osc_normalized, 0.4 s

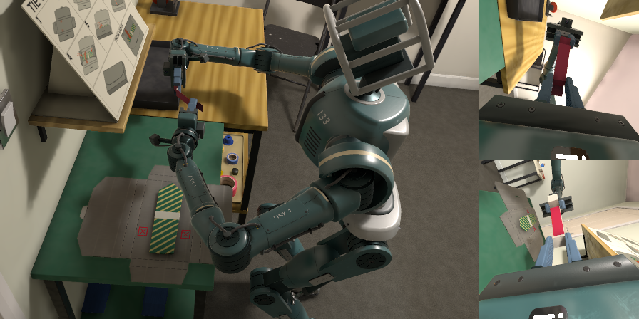R 527 -151 193, -17 99 1, 3 0 100, 23. L 463 -64 195, 3 -100 0, 2 0 100, 24. Base. Camera 311 911 989, 0 -71 -71, -99 -10 10

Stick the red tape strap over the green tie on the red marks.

[0.001, -0.001, 0.002, 0.000, 0.000, 0.000, 0.40, 0.000, 0.000, 0.000, 0.000, 0.000, 0.000, 0.67, 0.000, 0.000, 0.000]
